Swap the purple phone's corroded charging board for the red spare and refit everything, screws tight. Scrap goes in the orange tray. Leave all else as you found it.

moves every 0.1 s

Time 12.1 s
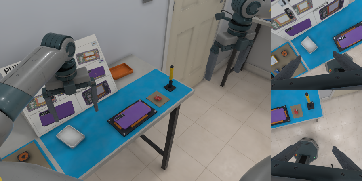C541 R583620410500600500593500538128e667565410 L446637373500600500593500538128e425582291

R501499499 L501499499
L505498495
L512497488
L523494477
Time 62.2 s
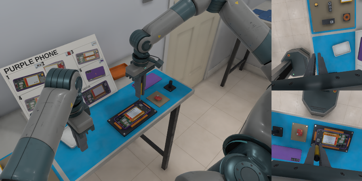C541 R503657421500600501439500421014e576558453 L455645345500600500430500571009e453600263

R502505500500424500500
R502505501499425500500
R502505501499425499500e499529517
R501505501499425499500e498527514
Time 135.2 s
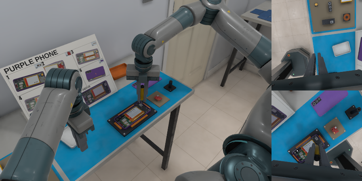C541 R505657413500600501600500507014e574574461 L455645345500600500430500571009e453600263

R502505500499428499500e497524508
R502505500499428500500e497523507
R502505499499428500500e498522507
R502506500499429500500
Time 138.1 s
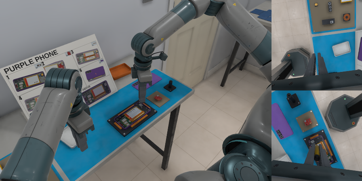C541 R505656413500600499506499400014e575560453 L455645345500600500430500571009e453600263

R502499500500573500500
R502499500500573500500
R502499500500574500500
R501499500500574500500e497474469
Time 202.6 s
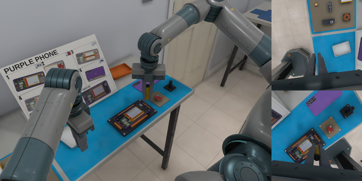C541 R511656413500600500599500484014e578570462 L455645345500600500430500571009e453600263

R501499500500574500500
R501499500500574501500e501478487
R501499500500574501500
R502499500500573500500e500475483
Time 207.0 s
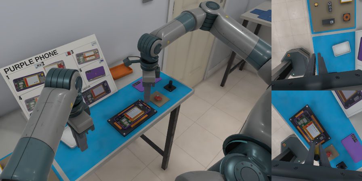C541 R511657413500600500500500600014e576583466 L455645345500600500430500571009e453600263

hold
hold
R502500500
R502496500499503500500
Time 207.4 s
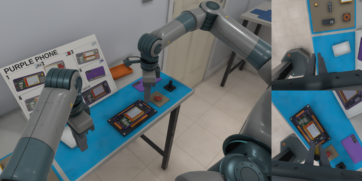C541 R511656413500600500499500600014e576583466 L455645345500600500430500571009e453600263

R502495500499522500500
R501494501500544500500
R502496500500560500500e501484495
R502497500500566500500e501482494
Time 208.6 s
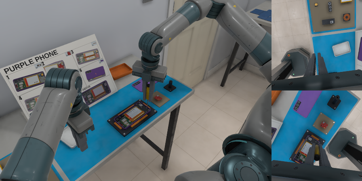C541 R512655412500600500588500453014e579566460 L455645345500600500430500571009e453600263

R504499498500569500500e501477485
R503499498500568500500e501475483
R503499498500568500500
R503499498500568500500
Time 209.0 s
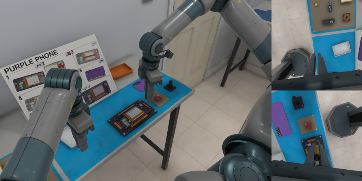C541 R512655411500600500525500403014e579557454 L455645345500600500430500571009e453600263

R503499498500568500500
R503499499500568501500e500474476
R503499498500568501500
R503499498500568500500
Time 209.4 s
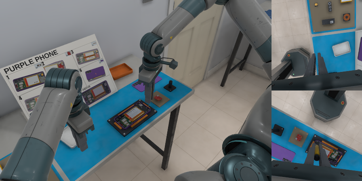C541 R513655410500600500445499416014e580548447 L455645345500600500430500571009e453600263

R503500498500568500500
R502500499500568500500
R502500499500568500500
R502500500500568500500
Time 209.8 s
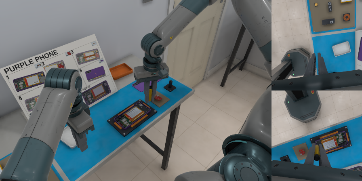C541 R513655410500600500401500483014e579539436 L455645345500600500430500571009e453600263

R502500500500568500500e493479458
R502500500500564500500
R501499500500545500500
R501499500500523500500
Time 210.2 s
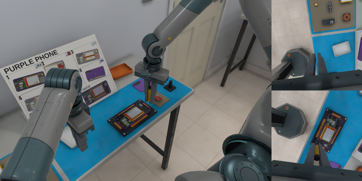C541 R514656410500600500417500555014e577532422 L455645345500600500430500571009e453600263

hold
hold
R502499500500500500500
hold
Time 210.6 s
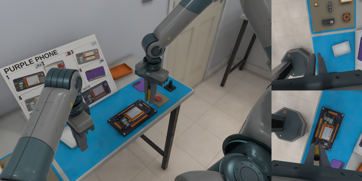C541 R513656410500600500420500561014e577532421 L455645345500600500430500571009e453600263

R502501499
R502504500
R501508500
R501509500500496500500
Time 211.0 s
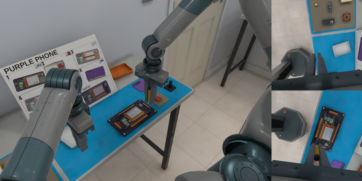C541 R514657410500600500420500560014e576532421 L455645345500600500430500571009e453600263

R501507500500475500500
R501507500500452500500
R502507500499434500500
R502507500499428500500
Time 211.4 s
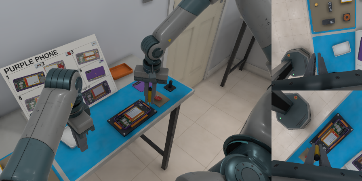C541 R514657410500600501400500509014e577536428 L455645345500600500430500571009e453600263

R502507500499426500500
R502507500499425500500
R501507500499425500500
R501507500499425500500
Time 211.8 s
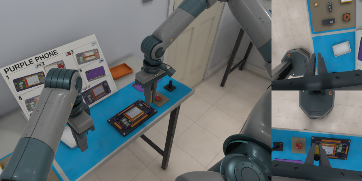C541 R514657410500600501431501428014e578545442 L455645345500600500430500571009e453600263

R501507500499425500500
R501507500499425500500e498535530
R501507500499426500500e498534527
R501507500499426500500e498533524
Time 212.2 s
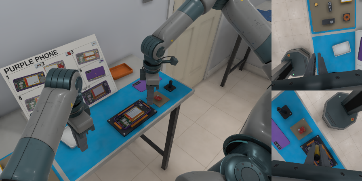C541 R514657410500600501513501401014e579555452 L455645345500600500430500571009e453600263

R501507500499426500500e497533522
R501507500499425499500e497532520
R501507500499425499500e496532518
R501507500499425500500e497530516
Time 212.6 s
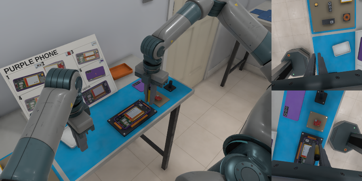C541 R514657410500600501586500448014e578564458 L455645345500600500430500571009e453600263

R502507500499425500500e497530515
R502507500499426500500e497530514
R501507500499427500500e497528512
R501507500499428499500e496527510
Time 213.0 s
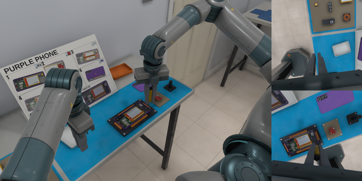C541 R514657410500600500594500534014e578572463 L455645345500600500430500571009e453600263

R501507500500428499500e496524508
R501507500500428500500e496525508
R502507500500429500500e496524507
R502507500499430500500e497524507
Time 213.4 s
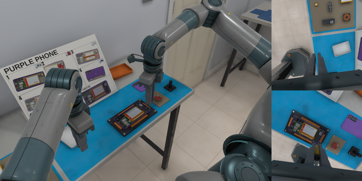C541 R514657410500600501536500593014e577578465 L455645345500600500430500571009e453600263

R501507500499446500500e497519505
R501507500500469500500
R501507500500488500500
hold
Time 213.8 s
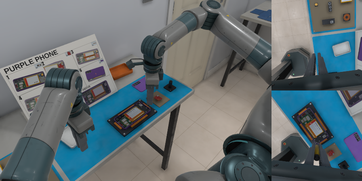C541 R514657410500600500500500600014e577582466 L455645345500600500430500571009e453600263

hold
R501502500
R501497500500505500500
R502496500500525500500
R502496500500547500500
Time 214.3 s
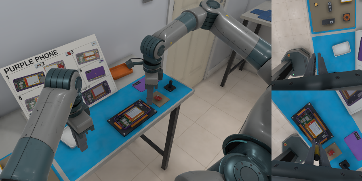C541 R513657410500600500508500600014e577581466 L455646345500600500430500571009e453600263

R502497500500563501500e502482494
R502498500500568501500
R501498500500571500500
R501499500499572500500e502482493
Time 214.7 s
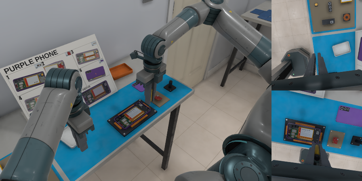C541 R514656410500600500576500565014e578575464 L455645345500600500430500571009e453600263

R501499500499573500500
R502499500500573501500
R502499500500574500500e501479489
R502499500500574500500
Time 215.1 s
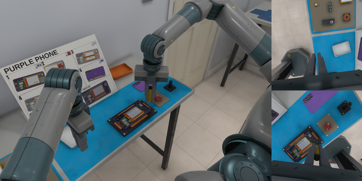C541 R514656410500600500598500481014e579567461 L455645345500600500430500571009e453600263

R501499500500574500500
R501499500500573501500e501476484
R501499500500573501500
R502499500500573500500
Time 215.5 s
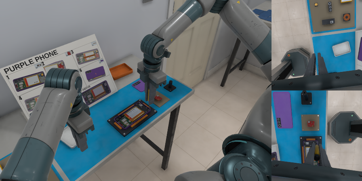C541 R514656410500600500547500412014e579558455 L455645345500600500430500571009e453600263

R502499499500574500500e499473477
R501499500500574500500
R501499500500574500500
R502499500500573500500
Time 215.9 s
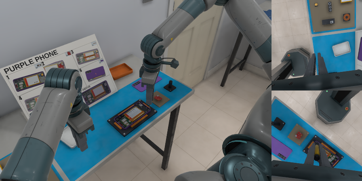C541 R514656410500600500461500408014e579549447 L455645345500600500430500571009e453600263

R502499500500573500500e497473466
R501499500500573500500
R501499500501574500500
R501499500501574500500
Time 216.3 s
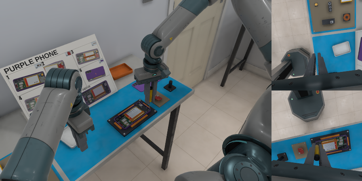C541 R514656409500600499404500473014e579539435 L455645345500600500430500571009e453600263

R501499500500573500500
R501499500500571500500
R501502501500553500500
R501506501
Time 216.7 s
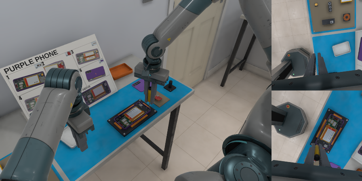C541 R514656409500600500415500553014e577532421 L455645345500600500430500571009e453600263

R502507501500490500500
R502505500500458500500e499518535
R502505500500436500500e501527552
R502505500499427500500
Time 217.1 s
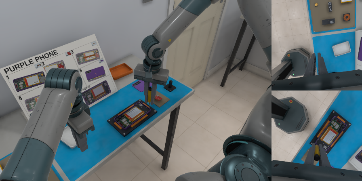C541 R514657409500600501403500524014e577535427 L455645345500600500430500571009e453600263

R502505500499425500500
R502505500499425500500
R502505500499425500500
R501505500499425499500
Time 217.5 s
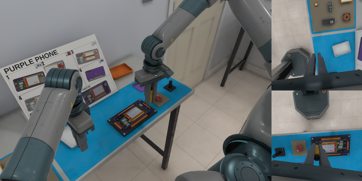C541 R514657410500600501420500439014e578545442 L455645345500600500430500571009e453600263

R501505500499425499500
R501505500499425499500e498535530
R501505500498424500500e499534527
R501505500498424500500e499533524
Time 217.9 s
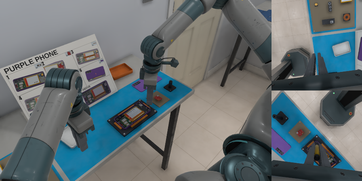C541 R514657410500600501497501400014e578555452 L455645345500600500430500571009e453600263

R501505500499425500500e498533523
R501505500499425500500e497532520
R501505500499425500500e497532519
R501505500499425500500e498531517
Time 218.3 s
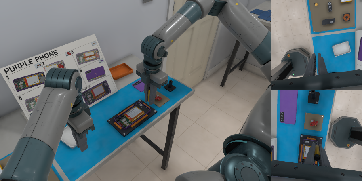C541 R514657410500600501577501436014e578564458 L455645345500600500430500571009e453600263

R501505500499425500500e497530515
R501505500499425499500e497530514
R501505500499425499500e497528512
R501506500499427499500e497528511
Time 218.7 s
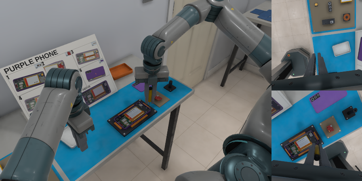C541 R514657410500600501598500519014e578572463 L455645345500600500430500571009e453600263

R501506500499428500500e497525509
R502506500499428500500e498524509
R502506500499428500500
R501506500499428499500
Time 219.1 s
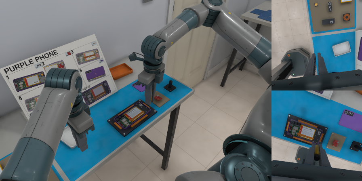C541 R514657410499600501549500587014e577578465 L455645345500600500430500571009e453600263

R501506500500441499500
R501506500500464499500
hold
R502506500499495500500
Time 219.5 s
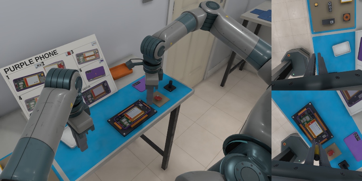C541 R513657410500600501500499600014e576583466 L455645345500600500430500571009e453600263

hold
hold
hold
R502501500499501500500
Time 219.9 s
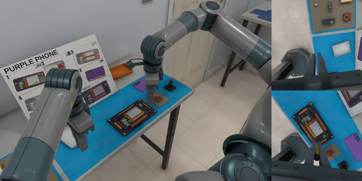C541 R513657410500600500499500600014e576583466 L455645345500600500430500571009e453600263

R502497500499505500500
R502496500499525500500e502491498
R501496500500547500500e502485496
R501497501500563500500e502483495
